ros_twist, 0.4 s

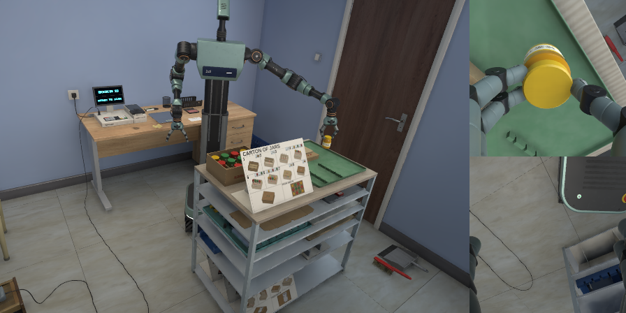R 97 -278 802, 0 1 -100, -9 100 1, 126, tips 0 -75 146, 12 74 147, -12 74 147. L 359 753 990, 1 9 -100, 17 98 9, 38, tips 0 29 144, 12 -26 146, -12 -27 146. Base. Camera 2224 -131 1751, -89 12 -45, 9 99 9

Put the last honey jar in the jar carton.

right_twist: {linear: {x: -0.001, y: 0.000, z: 0.000}, angular: {x: 0.00, y: 0.00, z: 0.00}}
right_gripper: {position: 0.126}
right_thumb: {thumb_x: 0.000, thumb_y: 0.000, thumb_z: 0.000}
right_index: {index_x: 0.000, index_y: 0.000, index_z: 0.000}
right_middle: {middle_x: 0.000, middle_y: 0.000, middle_z: 0.000}
left_twist: {linear: {x: 0.001, y: -0.004, z: 0.163}, angular: {x: 0.00, y: 0.00, z: 0.00}}
left_gripper: {position: 0.024}
left_thumb: {thumb_x: 0.000, thumb_y: 0.004, thumb_z: 0.002}
left_index: {index_x: 0.000, index_y: 0.000, index_z: 0.000}
left_middle: {middle_x: 0.000, middle_y: -0.003, middle_z: 0.000}
cmd_vel: {linear: {x: 0.000, y: 0.000}, angular: {z: 0.000}}
